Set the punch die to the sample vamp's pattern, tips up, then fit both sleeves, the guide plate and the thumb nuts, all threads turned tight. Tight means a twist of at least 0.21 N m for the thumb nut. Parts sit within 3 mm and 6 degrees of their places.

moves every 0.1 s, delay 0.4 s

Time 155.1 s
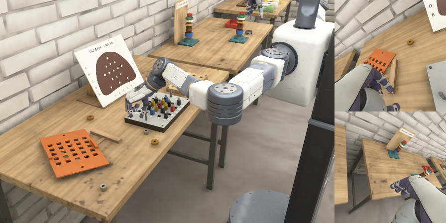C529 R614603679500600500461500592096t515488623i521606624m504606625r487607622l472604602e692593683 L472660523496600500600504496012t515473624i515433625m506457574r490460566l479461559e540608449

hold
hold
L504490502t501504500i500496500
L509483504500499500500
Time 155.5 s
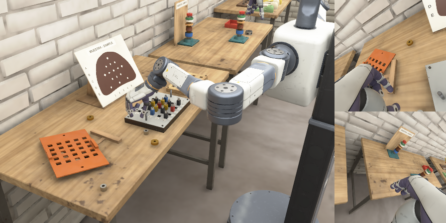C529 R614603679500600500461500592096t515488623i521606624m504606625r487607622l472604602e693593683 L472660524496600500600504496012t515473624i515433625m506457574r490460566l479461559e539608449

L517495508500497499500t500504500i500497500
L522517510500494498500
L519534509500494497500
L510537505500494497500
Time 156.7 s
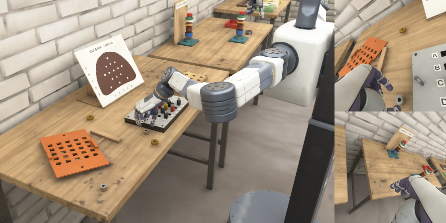C529 R614602679500600500461500592096t515488623i521606624m504606625r487607622l472604602e693593683 L481673527500600500600500506018t515477624i515430625m506457574r490460566l479461559e536609452

L500514500499499500500
L500518500
L499516500
L499512500
L500507500
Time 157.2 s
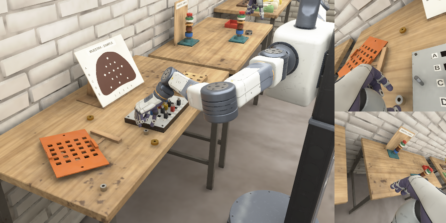C529 R614602679500600500461500592096t515488623i521606624m504606625r487607622l472604602e693593683 L481673527500600500600500506018t515477624i515430625m506457574r490460566l479461559e536609452

hold
L500501500
hold
hold
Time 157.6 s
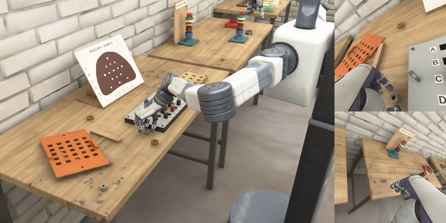C529 R614602679500600500461500592096t515488623i521606624m504606625r487607622l472604602e693593683 L480679527500600499600500507018t515477624i515430625m506457574r490460566l479461559e534609453

Lt500494500i500505500
hold
Li500505500
Lt500495500i500505500
Lt500496500i500505500
Lt500496500i500505500
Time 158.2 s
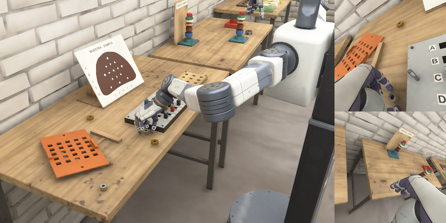C529 R614602679500600500461500592096t515488623i521606624m504606625r487607622l472604602e693593683 L480680527500600500600500507017t515476624i515430625m506457574r490460566l479461559e534609454

Lt500499500i500502500
Lt501495498i501506498m500500499r500500499l500499499
Lt501491497i502509497m500500497r500500497l500500498
Ll501500497
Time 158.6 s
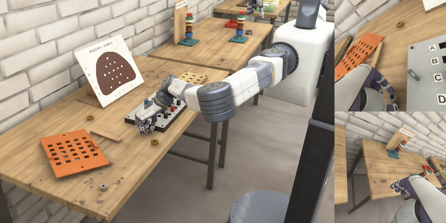C529 R615602679500600500461500592096t515488623i521606624m504606625r487607622l472604602e693593683 L480680527500600499600500507008t515470624i515437626m506457574r490460566l479461559e534609454

L501493500500501500500t500490497i501509497m500500497r500500497l501500497
L501481501m500500497r500500497
L502465504500504500500m500500497r500500497l500500498
L503451510500507500500t501491498m500500497r500500497l500500498
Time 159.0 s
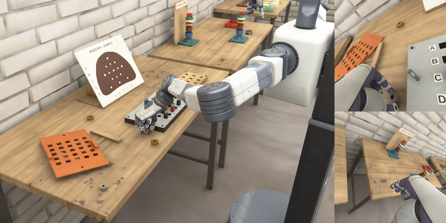C529 R614602679500600500461500592096t515488623i521606624m504606625r487607622l472604602e693593683 L480680527500600500600500507006t515469624i516439625m506456573r490460565l479461558e534609454

L508448523500511500500
L515453539500514500500m500500497r500499497l500499498
L520467553500517500500
Re499500500 L523481562500519500500e469495533
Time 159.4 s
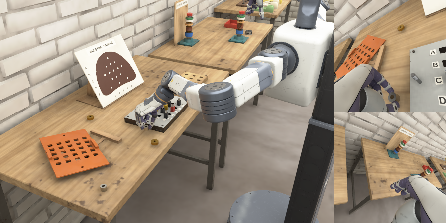C529 R614602679500600500461500592096t515488623i521606624m504606625r487607622l472604602e693593683 L481674528500600499600500505006t515468624i515439625m507456569r490460561l479461555e535609452

L525492567500520499500m500500497r499499499l500499499e465495540
L526498568500521500500e466494545
L526501568500520499500e468494547
L525501566501519500500m500499499r500499499l500499499
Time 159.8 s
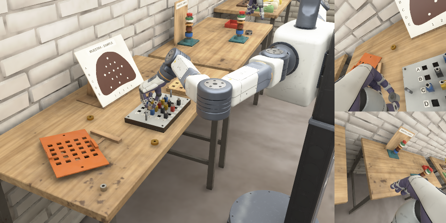C529 R615602679500600500461500592096t515488623i521606624m504606625r487607622l472604602e693593683 L486656541500600500599500487006t515468624i515439625m507456566r490459558l479460553e531608456

L523501562501517500500
L522502557501514500500
L519507548500511500500
L516511540500508500500
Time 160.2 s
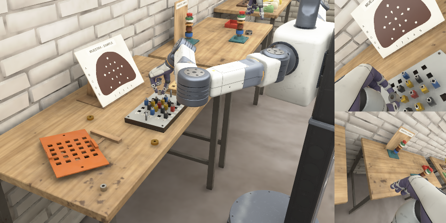C529 R614602679500600500461500592096t515488623i521606624m504606625r487607622l472604602e693594683 L495654567500600499592500461006t515468624i515439625m507456563r490459557l478459552e518606473

L510515528501506500500
L506517516501504500500
L502515506
hold
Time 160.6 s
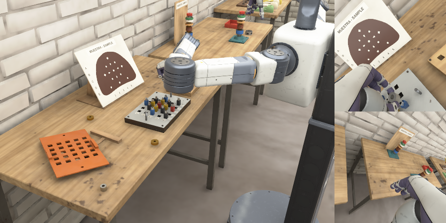C529 R614602679500600500461500592096t515488623i521606624m504606625r487607622l472604602e692594683 L504655589500600499583500444006t515468624i515439625m507455563r490458556l478458551e509605492

hold
hold
L501503499502500500500
L501505499503500501500
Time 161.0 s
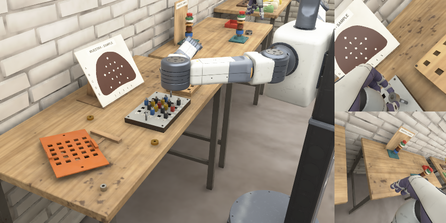C529 R614602679500600500461500592096t515488623i521606624m504606625r487607622l472604602e692594683 L506661597500600500579500439006t515468624i515439625m507455563r490458556l478458551e507608500

L500507499
L499506500501500501500
L499505500e500499500
L499504500
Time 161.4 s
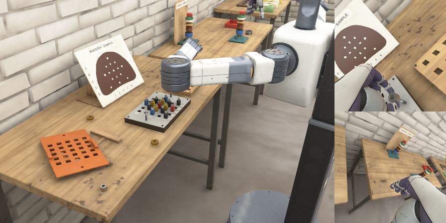C529 R615603679500600500461500592096t515488623i521606624m504606625r487607622l472604602e692594683 L507662597500600501579501439006t515468624i515439625m507455563r490458556l478458551e507608499

L499504499
L500505499
L500504500
hold
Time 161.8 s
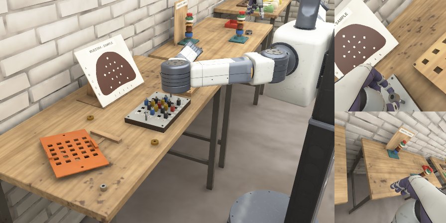C529 R614602679500600500461500592096t515488623i521606624m504606625r487607622l472604602e692594683 L506665597498600503579503439006t515468624i515439625m507455563r490458556l478458551e508610498

hold
hold
L500504500
L500510500
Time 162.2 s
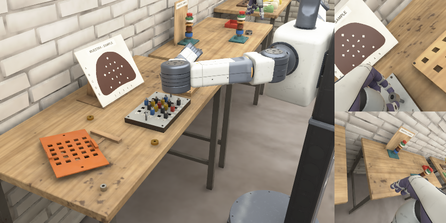C529 R614603679500600500461500592096t515488623i521606624m504606625r487607622l472604602e693594683 L506666596498600503579503439006t515468624i515439625m507455563r490458556l478458551e508610498

L500514500
L500515500
L500513500
L501511500
L500508500
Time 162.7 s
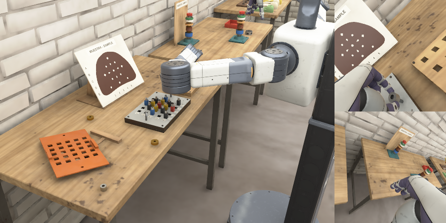C529 R615602679500600500461500592096t515488623i521606624m504606625r487607622l472604602e693594683 L506668597498600503579503439006t515468624i515439625m507455563r490458556l478458551e508611499

L500506500
hold
hold
L500500499t501493498i501506498r500499499
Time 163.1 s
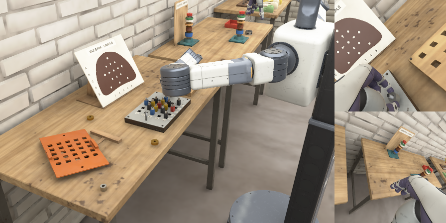C529 R614602679500600500461500592096t515488623i521606624m504606625r487607622l472604602e693594683 L506673597498600503579503439006t515468624i515439625m507455563r490458556l478458551e508613499

L500499499t500498499i500502499r500499500
Lt500501500i500499500r500501500
Lt500504500i500497500r500501500
Lt500505500i500495500
Lt500506500i500494500m500501505r500501504l500502504
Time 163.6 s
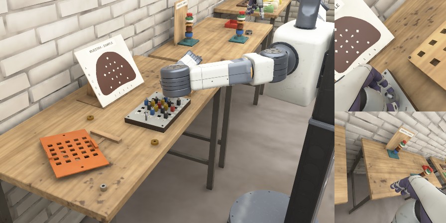C529 R615602679500600500461500592096t515488623i521606624m504606625r487607622l472604602e693594683 L506674596498600503579503439006t515468624i515438625m507455563r490458556l478458551e508614499

Lm500501506l500501503
Lm500500506r500501507l501502506
L500493499t500502500i500498500m499500506
L499481498m499500506r500500504l500500503
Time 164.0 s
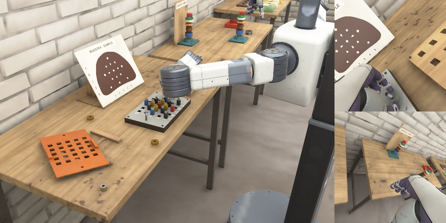C529 R615602679500600500461500592096t515488623i521606624m504606625r487607622l472604602e693594683 L506674596498600503579503439013t515473624i515434625m507455563r490458556l478458551e508614499

L495473486500499500500m500500502r500500502l500500502e503484483
L487474466500498500500m500500502r500500502l500500502
L480482447500497500500
L476490436500496500500m500500502
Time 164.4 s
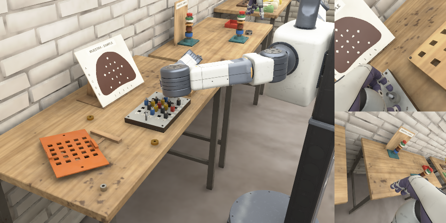C529 R614603679500600500461500592096t515488623i521606624m504606625r487607622l472604602e693594683 L506673596498600503579503439018t515476624i515430625m506456571r490460563l479461557e508614499

L474496432500495500500r500500501
L473499430499494499500
L474501431499494499500
L474500431499494500500
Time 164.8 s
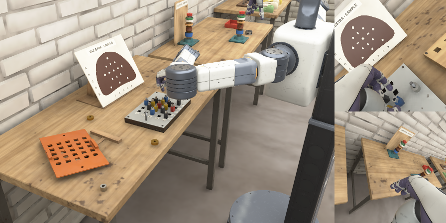C529 R615603679500600500461500592096t515488623i521606624m504606625r487607622l472604602e693594683 L501664582498600503581503441019t515477624i515429625m506456573r490460565l478461559e511609486

L474500431499493500500
L473500431499493500500
L473500431500493500500
Re500499500 L473500431500493500500e540501473
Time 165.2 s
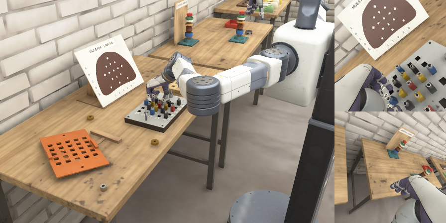C529 R615602679500600500461500592096t515488623i521606624m504606625r487607622l472604602e693594683 L491663556499600502585502447019t515477624i515429625m506456574r490460566l478461559e526609462

L474500432499492499500e534503479
L474500431499492499500e531503483
L474501431499492500500e526501487
L474500431500493500500e522500490
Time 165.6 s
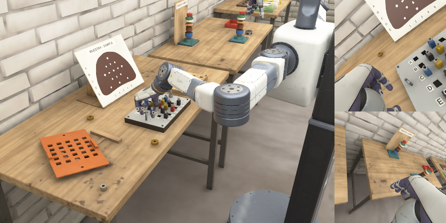C529 R614602679500600500461500592096t515488623i521606624m504606625r487607622l472604602e693594683 L481663529498600502590502455019t515477624i515429625m506456574r490460566l478461559e543608446

L474500431499493500500e516500493
L473500431499493500500e510501496
L473501432499494500500e505502498
L474501432500494500500e499502500
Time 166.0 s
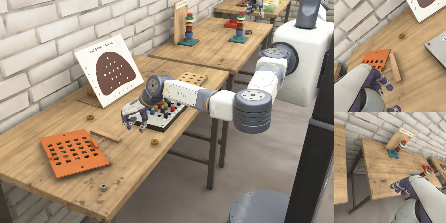C529 R614603679500600500461500592096t515488623i521606624m504606625r487607622l472604602e693594683 L471663502499600501594501465019t515477624i515429625m506456574r490460566l478461559e556609439

L476502436500495500500e495503502
L478504441499496500500
L481508450499497500500
L485514460499497500500
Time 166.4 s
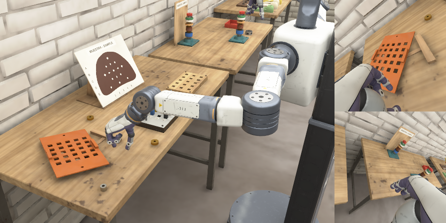C529 R615602679500600500461500592096t515488623i521606624m504606625r487607622l472604602e693594683 L461663476500600501596500473019t515477624i515429625m506456574r490460566l478461559e560609438

L489518472
L494520485
L497516493
hold
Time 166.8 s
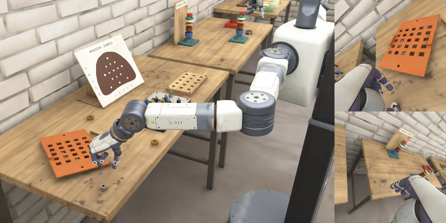C529 R615602679500600500461500592096t515488623i521606624m504606625r487607622l472604602e693594683 L453666454500600501598500478019t515477624i515429625m506456574r490460566l478461559e558610439

L500503500500499500500
L500500501
hold
L500501500
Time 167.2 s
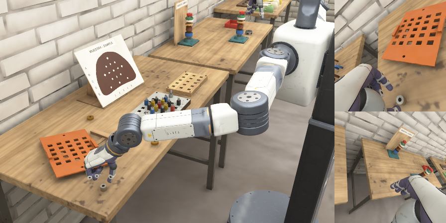C529 R614602679500600500461500592096t515488623i521606624m504606625r487607622l472604602e693594683 L451672448500600500598500479019t515477624i515429625m506456574r490460566l478461559e555610440

L500508501
L500514502499500501500
L500517502
L501515501
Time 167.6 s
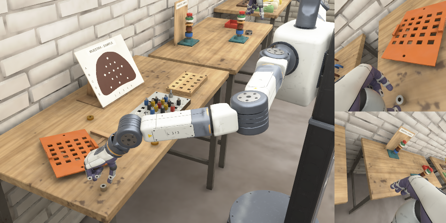C529 R615602679500600500461500592096t515488623i521606624m504606625r487607622l472604602e693594683 L451673448500600500598500480019t515477624i515429625m506456574r490460566l478461559e554610440

L501511500
L500507500
hold
hold
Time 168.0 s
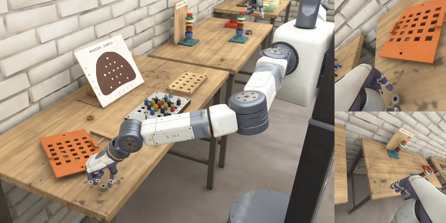C529 R614602679500600500461500592096t515488623i521606624m504606625r487607622l472604602e693594683 L451678448500600499598500480019t515477624i515429625m506456574r490460566l478461559e554610440

hold
Lt500496500i499504500
hold
Lt500496500i500504500
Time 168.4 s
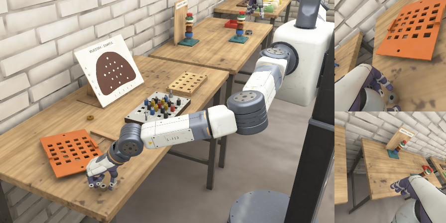C529 R614602679500600500461500592096t515488623i521606624m504606625r487607622l472604602e693594683 L451680448500600499598500480019t515477624i515429625m506456574r490460566l478461559e553611441

Lt500496500i500505500
L500501500i500505500
Lt500497500i500505500
Lt500497500i501505500
Lt500496500i501505500
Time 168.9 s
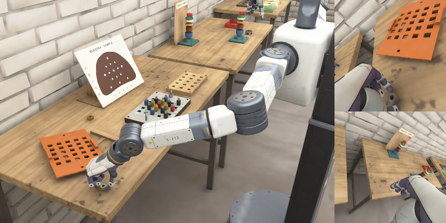C529 R614602679500600500461500592096t515488623i521606624m504606625r487607622l472604602e693594683 L451680448499600499598500480013t515473624i515433625m506456574r490460566l478461559e553611441

Lt500499500i500502500
Lt501495499i501506498m500500498r500500498l501500499
L500498500t501492497i501509496m500500497r500500497l501500497
L500488500i501508497
L501474501500501500500t500489497i501509497m500500497r500500497
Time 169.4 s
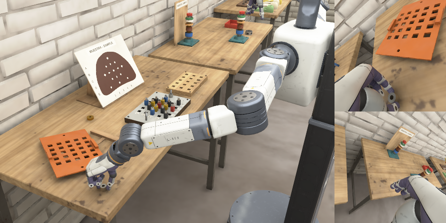C529 R615602679500600500461500592096t515488623i521606624m504606625r487607622l472604602e693594683 L451680448499600499598500480007t515470625i516438626m506456574r490460566l478461559e553611441

L503458507500503500500i501509498m500500497r500500497l500500498e508502496
L505448515500504500500t501490498m500500497l500500498
L509449531501506500500m500500497r500500497l500499498
L514459545500507499500m500500497r500500497l501499498
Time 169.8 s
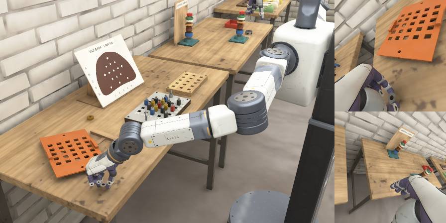C529 R614602679500600500461500592096t515488623i521606624m504606625r487607622l472604602e693594683 L451678448499600499598500480007t515470624i516440625m506456572r490460563l479461557e553610441

L518473559500508499500
L520486565500509500500m500500497r500499497l500499498
L521496568501510500500
L521500568501510499500e494500502
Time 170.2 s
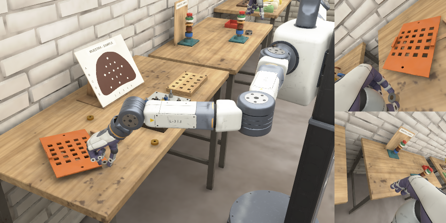C529 R615602679500600500461500592096t515488623i521606624m504606625r487607622l472604602e693593683 L453659456499600500597501474006t515469624i515439626m507456568r490460560l479460554e557610439

L521500568501510499500m500499498r499499499l500499499e489501505
L521500568500510500500e485501507
L521500568500510500500e482499509
L521500568500510500500m500500499r500498499l500500499
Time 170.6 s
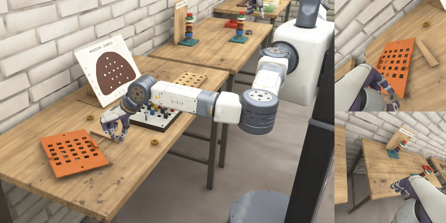C529 R615602679500600500461500592096t515488623i521606624m504606625r487607622l472604602e693593683 L461654481499600499593500463006t515469624i515439626m507456565r490459557l479459552e559609438

L521500567501509499500
L520501565501508499500
L519503560501507500500
L517505553500506500500
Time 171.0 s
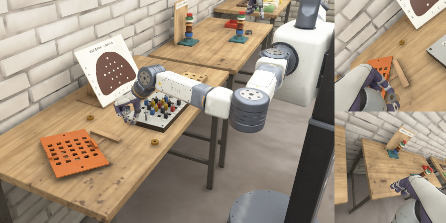C529 R615602679500600500461500592096t515488623i521606624m504606625r487607622l472604602e693594683 L469654507499600499587500451007t515469624i515439626m507455563r490458557l478458551e553609441

L514508544500504500500
L511512535500503500500
L507517522501502500500
L503517511
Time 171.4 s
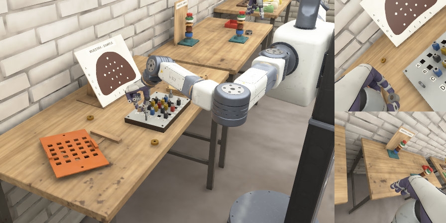C529 R614602679500600500461500592096t515488623i521606624m504606625r487607622l472604602e693594683 L476655531500600500582500442007t515469624i515439626m507455563r490457556l478458551e543608447

L501512503
L500505501500501500500
hold
hold
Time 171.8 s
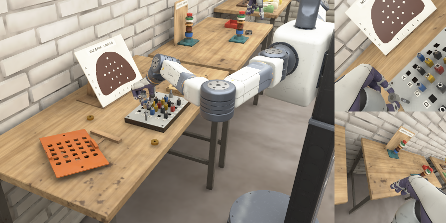C529 R614603679500600500461500592096t515488623i521606624m504606625r487607622l472604602e693594683 L480660544500600500579500439007t515469624i515439626m507455563r490457556l478458551e535608453

hold
L501502500500499502500
L501504500501500503500
L501506500501500503500
L500506500
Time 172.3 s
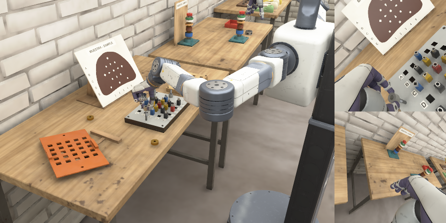C529 R614602679500600500461500592096t515488623i521606624m504606625r487607622l472604602e693594683 L480662544500600500579500438007t515469624i515439626m507455563r490457556l478458551e534608453

L499505499
L499505500
L499504500
L500505500
